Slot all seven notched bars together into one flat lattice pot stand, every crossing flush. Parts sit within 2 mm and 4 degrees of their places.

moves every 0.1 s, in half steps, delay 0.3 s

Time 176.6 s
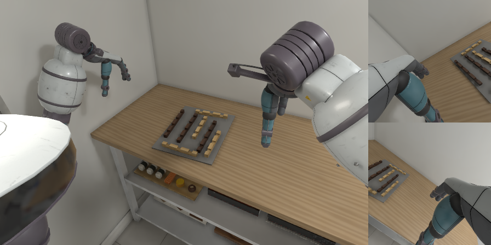C536 R548597374500600499542501591119t521486652i530630654m506630655e600593267 L421613471501600500458500409119t521514652i530370654m506370654e362650404

hold
E490509
E464532
E431561
E406583
E399589
E414576
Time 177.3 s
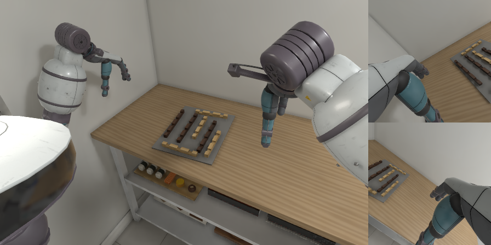C536 R548597374500600499542501591119t521486652i530630654m506630655e600593267 L421613471501600500458500409119t521514652i530370654m506370654e362650404

E445549
hold
hold
hold
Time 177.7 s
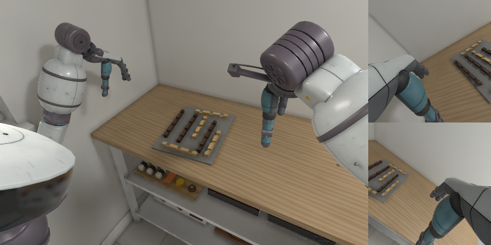C536 R548597374500600499542501591119t521486652i530630654m506630655e600593267 L421613471501600500458500409119t521514652i530370654m506370654e362650404

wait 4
Li501500500
Li502500500m501500500
Li503500500m502500500
Lm503500500
hold
hold
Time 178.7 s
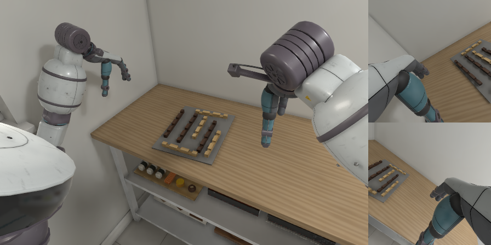C536 R548597374500600499542501591119t521486652i530630654m506630655e600593267 L421613471501600500458500409119t521514652i531371654m506370654e362650404

Li501500500
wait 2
Ri498500500m500490500
Ri496500500m500463493
Ri493500499m501435468
Ri493500499m502439450
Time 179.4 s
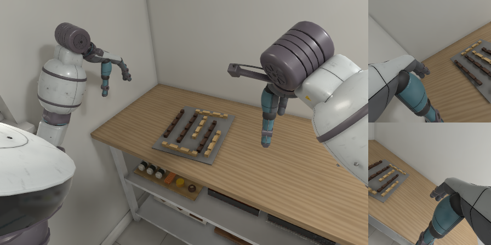C536 R548597374500600499542501591119t521486652i530630654m506630655e600593267 L421613471501600500458500409119t521514652i534371654m509370654e362650404

Rm504464448
hold
hold
Rm500499496
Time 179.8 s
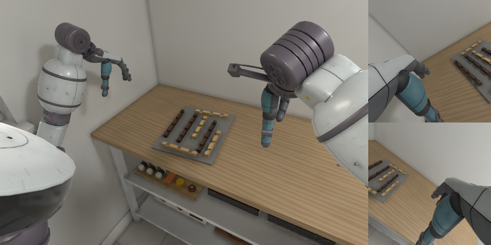C536 R548597374500600499542501591091t521486652i523629653m506566625e600593267 L421613471501600500458500409119t521514652i534371654m509370654e362650404

hold
Rt500502501i500491502 L503504501500502500500t500498501i500505501m500503500
Rt500506501i500487502 L512510504500510500500t500494501i500509501m500506500e480494498
Rt500509501i500485501 L523520507500518500500t500491501i500511500m500509500e466488498
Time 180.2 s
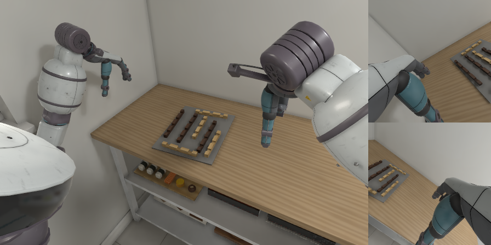C536 R548597374500600499542501591085t521486652i521629653m509554593e600593267 L421613471501600500458500409119t521514652i534371654m509370654e362650404

Rt500511501i500488500 L530526510500526500500t500489501i500511500m500510500e463488497
Rt500511501i500490500 L537534510500532500500t500489501i500510500m500511500e465488496
Ri500490500 L541536510500534500500i500510500m500511500e466484498
Rt500504498i500489500 L500498500500500500500i500511500m500511500
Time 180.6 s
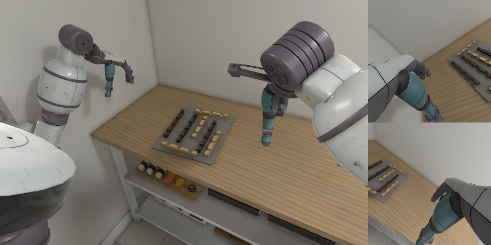C536 R548597374500600499542501591072t521492653i521614654m509554593e600593267 L424616472500600500450500413108t521508653i534382655m509377654e359649404

Rt500506499i500489500 Lt500499498i500511500m500511500
Rt500509499i501489500 Lt500495499i500511500m500511500
Rt500510500i501489500 Lt500492499i500511500m500511500
Rt499511500i500495500 Lt500490500i500511500m500511500
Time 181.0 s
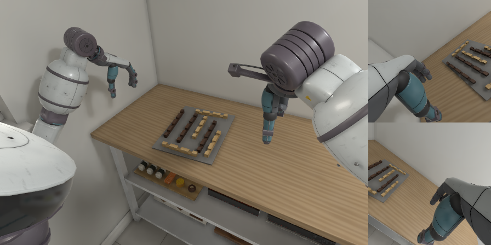C536 R548597374500600499542501591054t522503653i521601654m509554593e600593267 L427619472499600500443499418084t522498654i534395655m509391654e356648404

Rt500511500i500496500 Lt500489500i500511500m500512500
Rt500512500i500498500 Lt500489500i500511500m500512500
Rt500511500 Lt500489500i500505500m500511500
Rt500504500i501494499m500500499 Lt500489500i500504500m500505500
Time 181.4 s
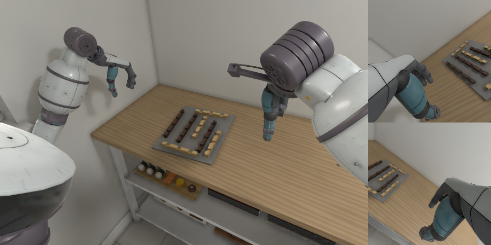C536 R548597374500600499542501591037t521515653i522591654m509554593e600593267 L427619473499600500443499418062t522489653i534409655m509405654e356648404

Rt500498500i500500501m500500501 Lt500489500m500503500
Rt501500500i500500501m500500501 Lt500493500i500501500
Rt500503500i500499500 Lt500495499i500504499m500504499
Rt501515498i502487497m500500497 Lt499500500i500501500m500501500
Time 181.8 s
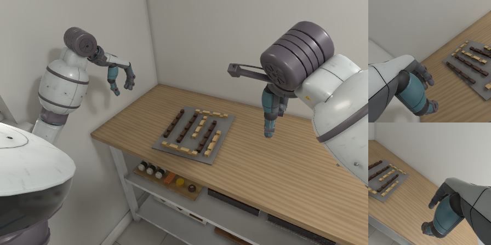C536 R548597374500600499542501591025t521525653i523587654m509554592e600593267 L427619473499600500443499418038t522475653i534417655m509416655e356648404

Rt500503500i500500499m500501500 Lt499497500i500499500 B500499500
Lt500496500i500501500m500501500 B499494500
Rm500500501 Lt500499500i500499500m500499500 B497487500
Ri499503501 Lt500498500 B494479500
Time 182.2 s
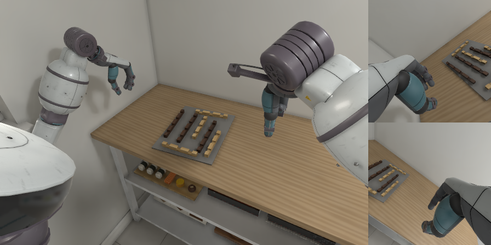C536 R548597374500600499542501591016t522532652i523581654m509554592e600593267 L427619473499600500443499418031t521470653i534419654m509419654e356648404

B493473500
Lt500499500 B492469500
B492469500
B493471500
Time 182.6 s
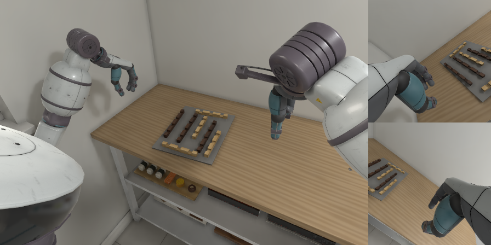C536 R552597370500600499542501591023t521528653i522588655m509554593e604593264 L432619469500600499443499418029t521467653i534418654m509418654e360648401

B494476500
B496484500
B498492500
hold
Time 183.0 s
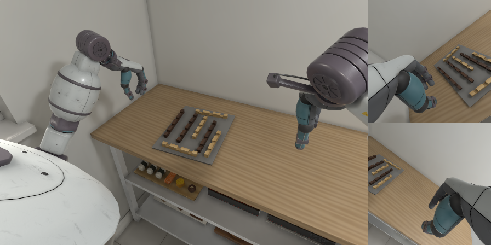C536 R564597361500600499542501591023t521528653i522588655m509554592e615593256 L443619460499600500443499418028t521466653i534418654m509418654e371648392

hold
hold
hold
hold
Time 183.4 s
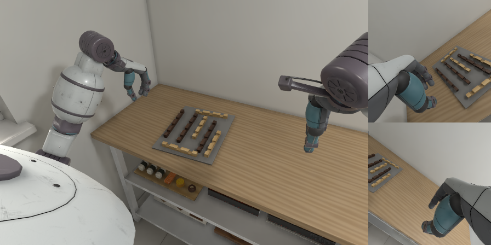C536 R566597359500600499542501591023t521528653i522588655m509554592e618593252 L445619458499600500443499418028t521466653i534418654m509418654e374648389

L509510506500510500500e486492500
L514522515500520500500e474486500
L520532521500528500500e486492500
L526538524500536500500
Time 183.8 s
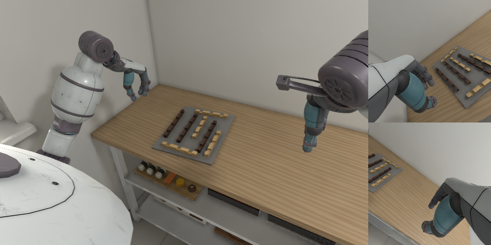C536 R566597359500600499542501591023t521528653i522588655m509554592e618593253 L446619458499600500441499419028t521466653i534418654m509418654e373647389

L533542527499540498500
L534544528499542498500
L531544528502542499500
L531544528502542499500
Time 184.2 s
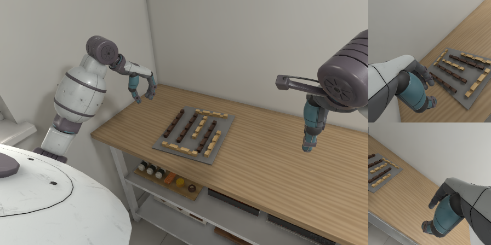C536 R566597359500600499542501591023t521528653i522588655m509554592e618593253 L450626462499600500426499433028t521466653i534418654m509418654e372646389

L531542528499540498500
L533542527499540498500
L533542527500542500500
L533544527500542500500
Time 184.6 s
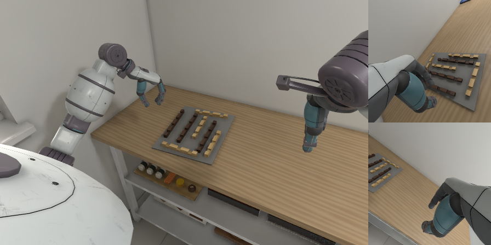C536 R566597359500600499542501591023t521528653i522588655m509554592e618593253 L457635469499600500409499459028t521466653i534418654m509418654e377647391

L531542528502540499500
L531542528502540499500
L531540528500542500500
L531540528500542500500
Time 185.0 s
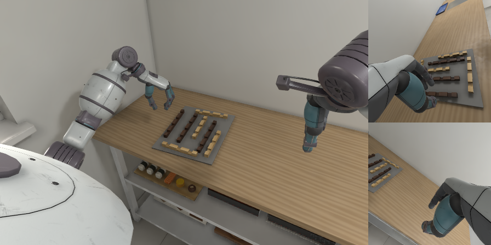C536 R566597359500600499542501591023t521528653i522588655m509554592e618593253 L464645474500600499401500488028t521466653i534418654m509418654e386644394

L531540528501538502500
L529540524501536502500
L521540518502528499500
L512540511502516499500
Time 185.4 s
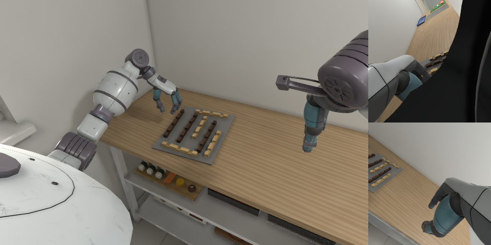C536 R566597359500600499542501591023t521528653i522588655m509554592e618593253 L470654480500600499402500519028t521466653i534418654m509418654e398637397

L503536505501508502500
L503528501
L500516500
L500506500
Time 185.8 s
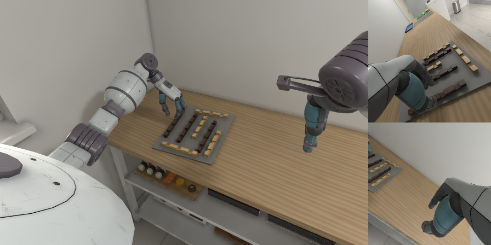C536 R566597359500600499542501591023t521528653i522588655m509554592e618593253 L474663484500600500407501536028t521466653i534418654m509418654e409631399

hold
hold
hold
hold
L498500501
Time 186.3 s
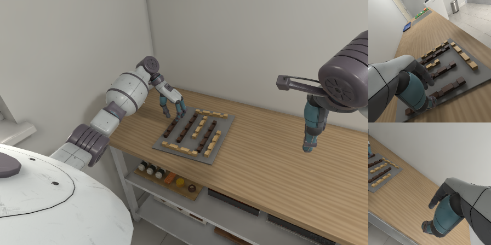C536 R566597359500600499542501591023t521528653i522588655m509554592e618593253 L474665484500600500407500536028t521466653i534418654m509418654e410631399

R498500501
hold
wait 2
Le491496501
Le480488503
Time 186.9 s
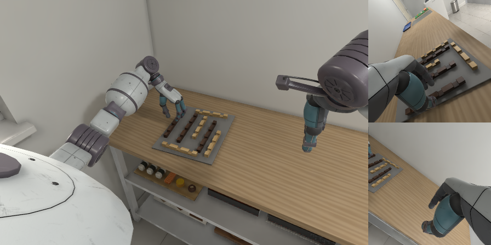C536 R566597359500600499542501591023t521528653i522588655m509554592e618593253 L474665484500600500407500536028t521466653i534418654m509418654e410631399

Le475480506
Le473476505
L498498501e473474505
Le475474506
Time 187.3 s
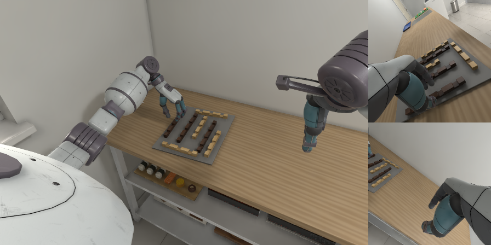C536 R566597359500600499542501591023t521528653i522588655m509554592e618593253 L474666484499600500407499536028t521466653i534418654m509418654e408630400

Le475472506
Le477470505
Le482472504
Le483470503
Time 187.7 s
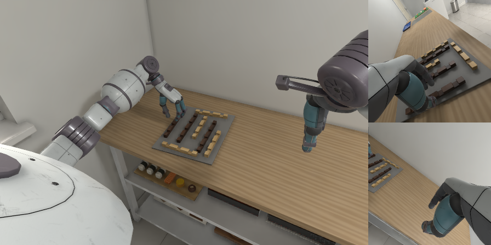C536 R566597359500600499542501591023t521528653i522588655m509554592e618593253 L474665484499600500407499536028t521466653i534418654m509418654e403625401

L498500501e483468503
Le485468502
Le488468503
Le489470502
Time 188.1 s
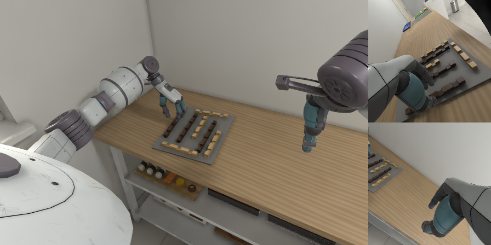C536 R566597359500600499542501591023t521528653i522588655m509554592e618593253 L474665484499600500407499536028t521466653i534418654m509418654e399618402

Le491472501
hold
hold
hold
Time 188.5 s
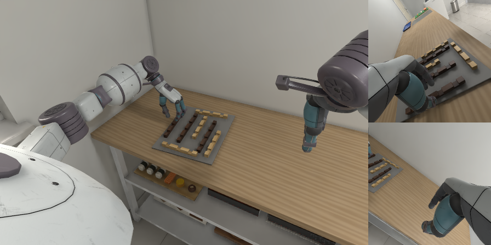C536 R566597359500600499542501591023t521528653i522588655m509554592e618593253 L474665484500600500407500536028t521466653i534418654m509418654e396611403

L505512508500498500500
L511524514
L512532511
L506532506502500499500e510508501
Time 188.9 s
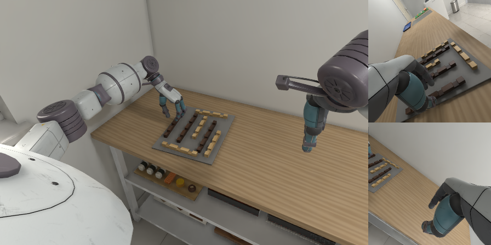C536 R566597359500600499542501591023t521528653i522588655m509554592e618593253 L474666484500600500407500536028t521466653i534418654m509418654e396609403

L501528502
L497520499
L500510500
L500504500
